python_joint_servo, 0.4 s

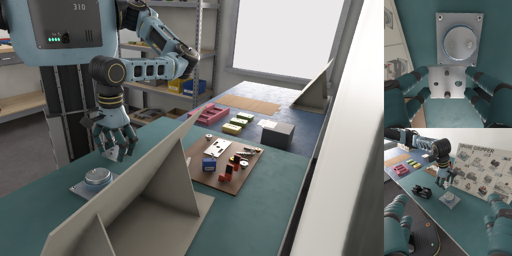R joints -32 50 60 128 -53 90 -137, 328 -305 350, 30 83 -48, 93 -37 -6, 112, tips 19 -66 131, 19 66 131, -19 66 131, -19 -66 131. L joints 59 19 -76 98 -119 96 -82, 420 12 99, -1 0 -100, -91 -42 1, 51, tips 19 32 130, 19 -35 131, -19 -34 131, -19 33 131. Torso joints 798. Base. Camera 1034 -166 460, -74 52 -42, 56 83 4
right.servo_j([-0.562, 0.869, 1.044, 2.227, -0.930, 1.573, -2.383])
right.gripper.move(0.112)
right.move_thumb(0.019, -0.066, 0.131)
right.move_index(0.019, 0.066, 0.131)
right.move_middle(-0.019, 0.066, 0.131)
right.move_ring(-0.019, -0.066, 0.131)
left.servo_j([1.023, 0.339, -1.322, 1.707, -2.075, 1.674, -1.432])
left.gripper.move(0.051)
left.move_thumb(0.019, 0.032, 0.130)
left.move_index(0.019, -0.035, 0.131)
left.move_middle(-0.019, -0.034, 0.131)
left.move_ring(-0.019, 0.033, 0.131)
torso.move(0.798)
base.move(0.000, 0.000, 0.000)

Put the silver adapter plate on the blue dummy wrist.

right.servo_j([-0.560, 0.878, 1.033, 2.209, -0.931, 1.571, -2.394])
left.servo_j([1.024, 0.288, -1.336, 1.652, -2.085, 1.663, -1.431])
left.gripper.move(0.036)
left.move_thumb(0.019, 0.022, 0.129)
left.move_index(0.019, -0.018, 0.128)
left.move_middle(-0.019, -0.017, 0.128)
left.move_ring(-0.019, 0.018, 0.128)
base.move(0.002, -0.001, -0.003)
